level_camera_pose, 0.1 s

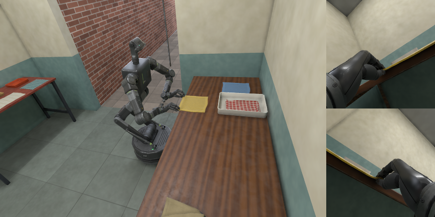R 11 979 1340, 91 34 -24, 32 -94 -10, 0, tips 16 39 125, 22 52 126, 4 54 127, -12 47 122, -27 49 109. L 78 980 1548, 88 34 -34, -33 94 10, 0, tips 16 -43 124, 22 -52 126, 2 -48 125, -12 -46 122, -28 -49 109. Base. Camera 986, -8 58 81, 99 13 0
R503745585591534476532406490000t500500500i500500500m500500500r500500500l500500500 L519745637588534466467594510000t500500500i500500500m500500500r500500500l500500500 B500500500

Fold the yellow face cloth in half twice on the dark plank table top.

R503744585591534476533406490000t504537480i496478489m501485492l499500500 L520744637588534466467594511000t504465481i497522490m503509495
